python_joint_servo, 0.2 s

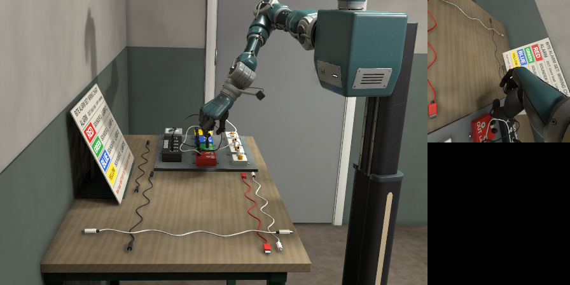R joints -10 99 -33 137 15 -31 51, 352 -272 130, 13 -19 -97, 82 57 0, 20, tips 16 22 107, 17 69 108, 6 43 74, -10 40 66, -21 39 60. Torso joints 810. Base. Camera 774 1261 591, -26 -92 -29, -97 26 3
arm.servo_j([-0.182, 1.721, -0.568, 2.392, 0.254, -0.542, 0.885])
arm.gripper.move(0.020)
arm.move_thumb(0.016, 0.022, 0.107)
arm.move_index(0.017, 0.069, 0.108)
arm.move_middle(0.006, 0.043, 0.074)
arm.move_ring(-0.010, 0.040, 0.066)
arm.move_little(-0.021, 0.039, 0.060)
torso.move(0.810)
base.move(0.000, 0.000, 0.000)

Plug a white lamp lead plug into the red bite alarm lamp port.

arm.servo_j([-0.239, 1.461, -0.352, 2.411, 0.519, -0.731, 0.453])
arm.gripper.move(0.010)
arm.move_thumb(0.017, 0.030, 0.107)
arm.move_index(0.018, 0.064, 0.108)
arm.move_ring(-0.011, 0.040, 0.066)
arm.move_little(-0.021, 0.039, 0.059)
